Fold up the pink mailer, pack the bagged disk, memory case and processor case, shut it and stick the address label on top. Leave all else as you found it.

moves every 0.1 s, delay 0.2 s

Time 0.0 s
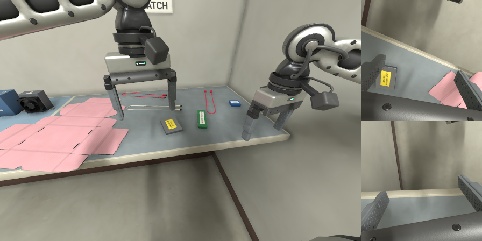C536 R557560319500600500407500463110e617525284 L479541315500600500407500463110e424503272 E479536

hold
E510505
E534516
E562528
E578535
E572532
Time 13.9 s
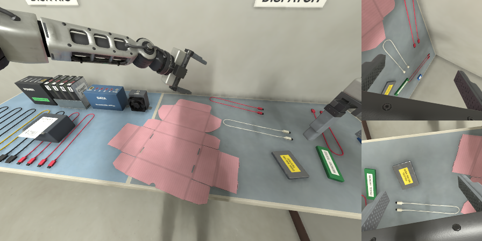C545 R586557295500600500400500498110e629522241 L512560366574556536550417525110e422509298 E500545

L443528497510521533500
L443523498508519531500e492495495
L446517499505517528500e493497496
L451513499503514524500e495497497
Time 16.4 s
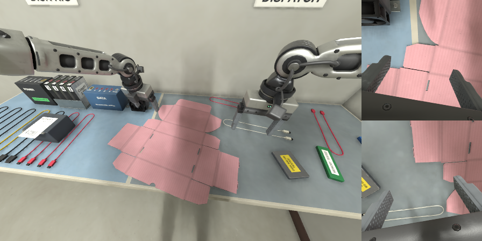C545 R551581320497600501403497522094e609507279 L460595363514597522593495464090e414514296 E500545

R465525527500507501500e465508533 L500515500
R466527526500507502496e466514530 L500515500
R472533522501506502500e470517525 L500515500e500512502
R480539516501504501500 L500516500e501511502
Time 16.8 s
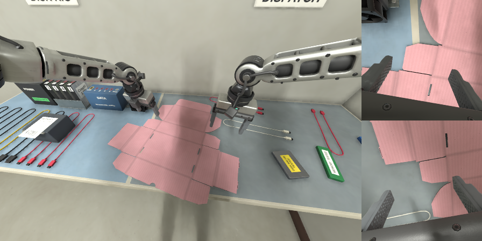C545 R538590330496600501405496531090e598509290 L460600363514597522593495464090e415517297 E500545

R489536509 L500512500e502507502
R496527504501501500500 L501508500e501505501
R500514501 L501504500
hold
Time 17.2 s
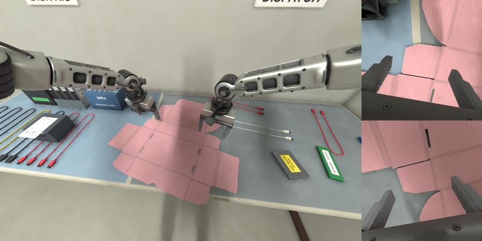C545 R531605335496600501407495535090e587517298 L460606363514597522593495464090e415521298 E500545

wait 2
R500500500
R501502500 L500502499
R504512498500499500500 L501513496501499503500e501508501
R508522496500499501500 L503525494502498505500e506514504
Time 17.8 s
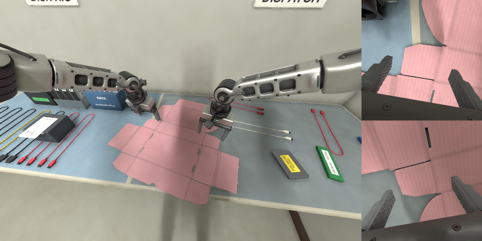C545 R531608336495600502407495536090e586519299 L461607363514597522593495464090e415522298 E500545

R506524497500499502500 L503527496502498505500e508517505
R502520499501499503500 L501523499502499505500e507517504
R499514500501500502500 L500518500
R497509501 L500514500
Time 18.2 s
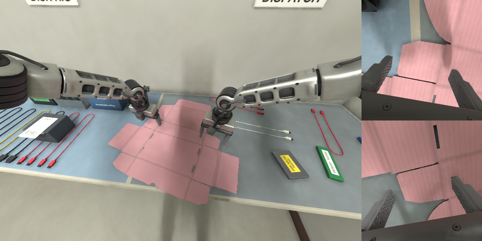C545 R533616335493600502406493534090e587524299 L461616361507597524594502466090e418528300 E500545

R492505504
R488503506 L499513499
R488502506
R493500504
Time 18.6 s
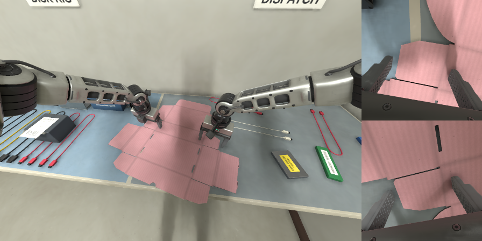C545 R532619335493600503406493535092e586525301 L461618362507596526594502466089e418530300 E500545

R495497503
R495492503
R493484504
R490477505
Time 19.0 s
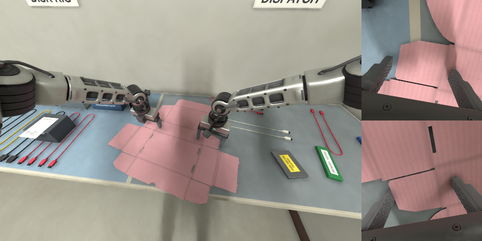C545 R530619336494600502406494535092e584525301 L461618362508596525594501466089e417530300 E500545

R485475507
R480475509501499503500
R472479512502499505500
R465484514503500508500
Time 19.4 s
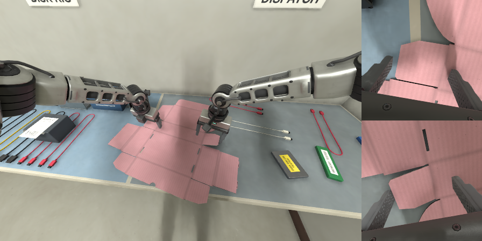C545 R528609337494600502407494535093e584520301 L461618362508596525594501466089e417530300 E500545

R461493516506500515507
R462505515508499523500
R470517512509499526500
R479527509509500524500e518528495
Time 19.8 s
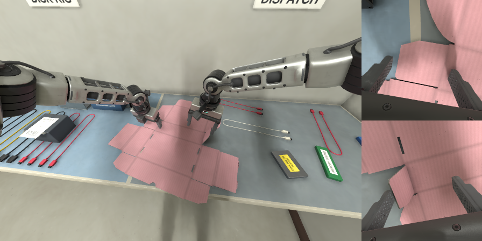C545 R517600341487599506407486535092e580519303 L461618362508596526594501466089e417530301 E500545

R487534506506500516500
R486519507
R490515504501500504500
R495512503
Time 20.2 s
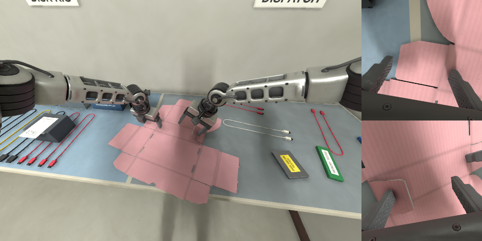C545 R507607344459590515416456531091e585528301 L461618362508596525594501466089e417530300 E500545

R498507502
R500502502
R503493501
R509485498500500498500
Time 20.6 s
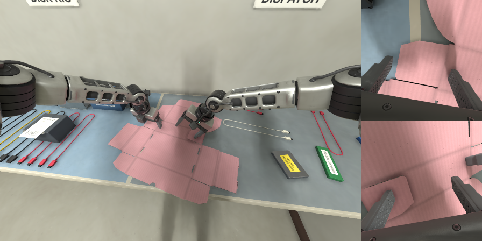C545 R504611345456588516417453531091e583532302 L461618362508596525594501466089e417530300 E500545

R524484492496500487500
R539491486491500476500
R546504484489500474500e493478501
R548518483490500477500
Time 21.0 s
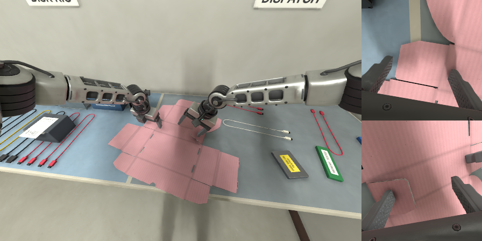C545 R511606343467593513412465532091e585524301 L461618362508596525594501466089e417530300 E500545

R542528485492500482500
R533532489495500488500 L500511499500500502500
R519530494497500492500 L499505499498501497500
R507524499498500495500 L499498499496501492500
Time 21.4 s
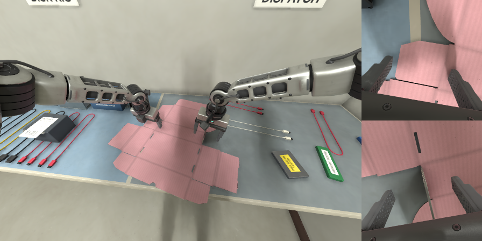C545 R528612336495600502406494535091e584522301 L462618362508596525594501466089e417530300 E500545

R500514500499500497500 L500498499497501494500
L503502500
R501513499 L509505499
L512502498
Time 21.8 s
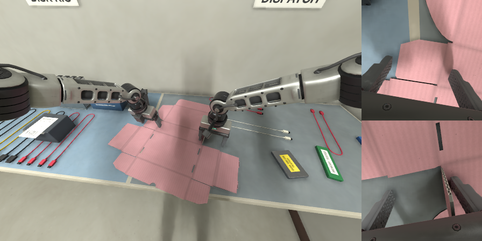C545 R533619336501600500406501535089e583525302 L461617361517596522593492465090e414532299 E500545

R501513499498500497500 L510501498
L507500499
L507496499
L507492499
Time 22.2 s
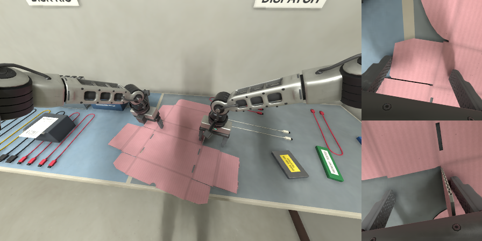C545 R533619335500600501406500535088e583525302 L464618361515596522593493465092e415531299 E500545

L508485498
L511480497
L516477495
L521477493498500497500
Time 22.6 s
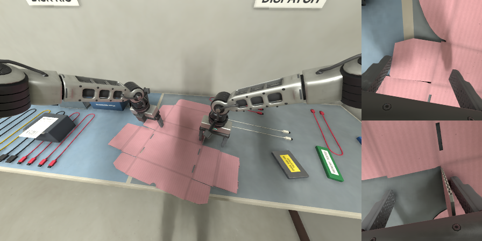C545 R533619335500600501406500534089e583525302 L464613360515596522593494465092e415528299 E500545

L529481490498501495500
L535487488497502492500
L538496486494503485500
L537506486491504478500
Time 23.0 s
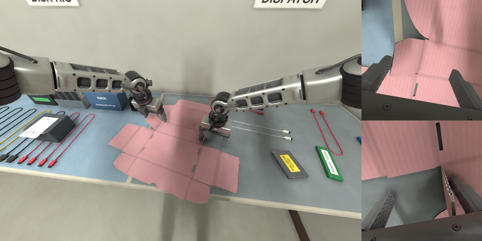C545 R533619335500600501406500534089e583525302 L470604358516596522593493465092e415523299 E500545

L531518488489504475500
L523527491490504476500
L514533495493503483500
R501512499 L513519497
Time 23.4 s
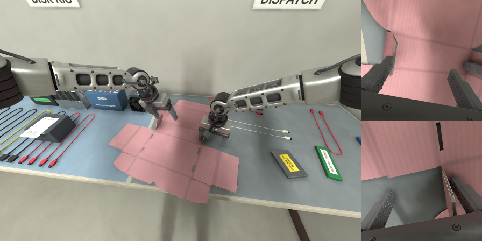C545 R533619336500600501406500534090e583525303 L484599353538591514588469463088e414527300 E500545

L509515498499501497500
L505512500
L502507501
L500502501
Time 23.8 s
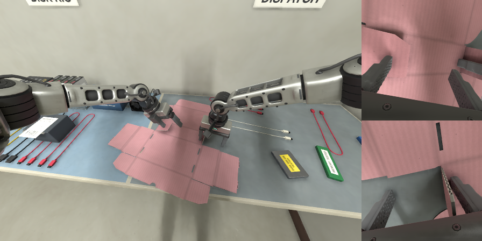C545 R533619335500600501406500534089e583525302 L489609350551585507581454463090e414538298 E500545

L497493502
L491485505500499502500
Re492506503 L476484512504498512500e498471501
L465489516508497522500
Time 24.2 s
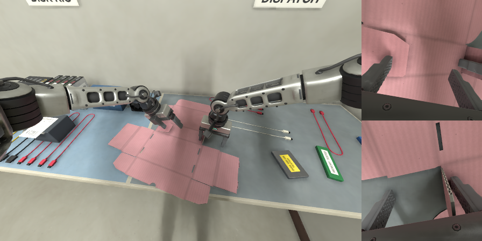C545 R533619335500600500406500534089e583525302 L489609350552585507581454463090e414538298 E500545

L474494513506498517500
L490499506502499507500
hold
hold
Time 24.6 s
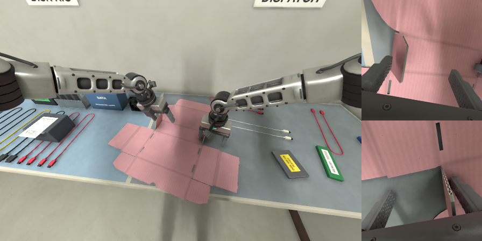C545 R533619335500600501406500534089e583525302 L479603355533593515589475463090e414526299 E500545

hold
hold
L500502502
L500503503
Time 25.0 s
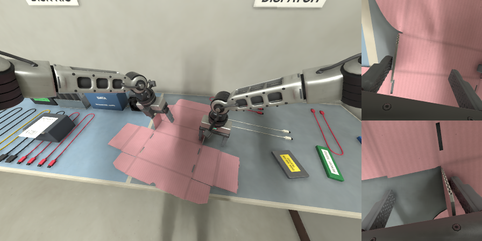C545 R533619335500600501406500534089e583525302 L478603355531594516590476463090e414526299 E500545

hold
hold
hold
R499498493498500498500 L482505503501499506500
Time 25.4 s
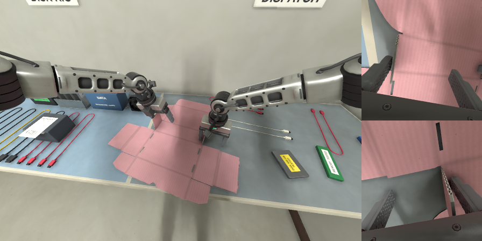C545 R533619335500600501406500534089e583525302 L478604355531594516590476463090e414526299 E500545

R496486485498500500500 L464508502501499512500
R489483471498500501500 L455507492499499514500
R483490457497500501500 L457507477496499514500
R481498450496500501500 L464508464492500511500
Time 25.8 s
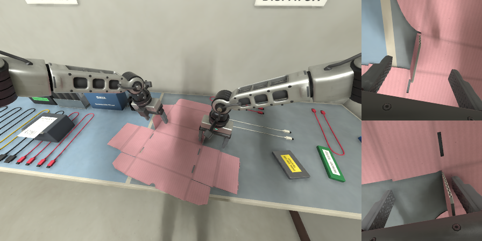C545 R532615330499600499406499534091e585523300 L469606354521596516592486464090e413524297 E500545

R481500449496500501500 L472509455489500507500
R481501449496500501500 L476508450488500505500
R480501449496500501500 L477508449487500505500
R480504450495500501500 L477509449487501504500e479507486
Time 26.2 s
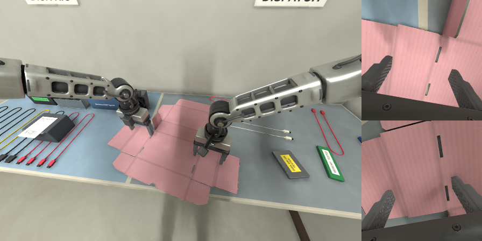C545 R523614307498600493406500534091e585520300 L453609336506600502594495466090e403520291 E500545

R482507454495500501500 L479510452487501504500
R488515468496500499500 L484514465490500502500
R494521484498500498500 L491518479493500499500
R498515496 L497516490
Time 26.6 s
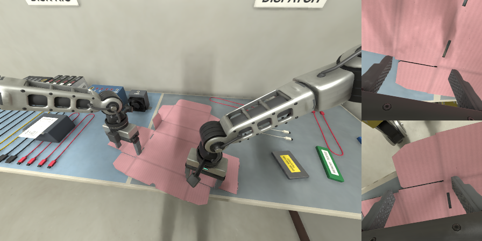C545 R517616289497599488406501534091e580522302 L446613318501599486594494466090e397523287 E500545

R500511497 L502510496e499511500
L508505498e502510502
L512502497e502507502
L512501497e502504502
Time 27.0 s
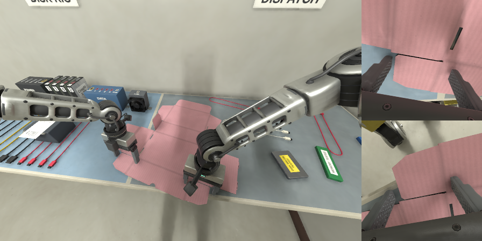C545 R516619288496599489406500535088e577525303 L445619314502598483594492466091e395528286 E500545

L508499498e500501500
L507495498e500497500
L507491498499500497507e499496499
L509484497
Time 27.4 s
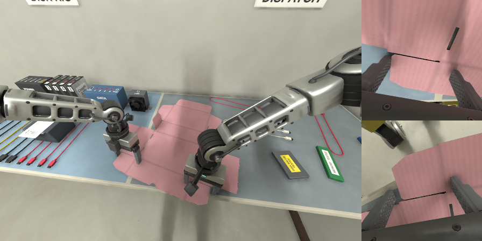C545 R516618288496599489406500535088e578524303 L446618313500599483594494466093e395528286 E500545

L512479496
L516476494
L521477492
L529480489497501495500
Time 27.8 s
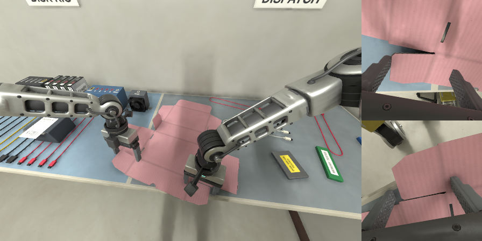C545 R516619288496599489406500535088e578525303 L448611313500599483594494467093e395525285 E500545

L535486487496501491500
L538494486494500483500
R500510498 L537504487491500476500
L532516489489500472500
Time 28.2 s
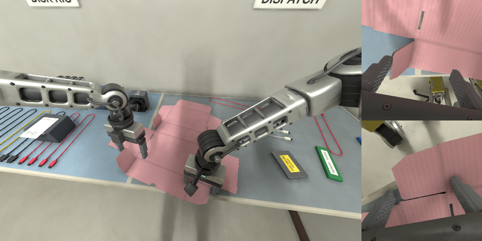C545 R516619288496599490406500535089e577525304 L458601310504598482594491468092e397521287 E500545

L525525492489500474500
L515532495491499482500
L514519495496500490500
L510514496
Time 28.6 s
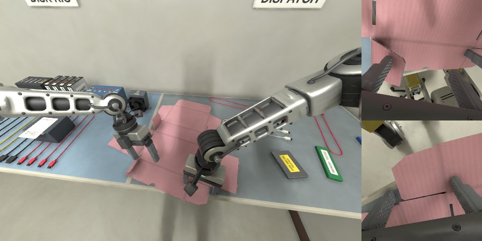C545 R516619287495599489406500535088e578525303 L470606305534590471587459472090e394529285 E500545

L505511499500500498500
L501507501
L499501501
L496492502
